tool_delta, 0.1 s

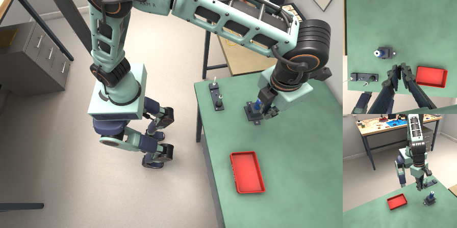R 250 514 258, 16 99 7, 41 0 -91, 10. Base. Camera 696, -9 88 46, 99 11 0

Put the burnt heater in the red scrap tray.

R466537496503509484490 B500500500
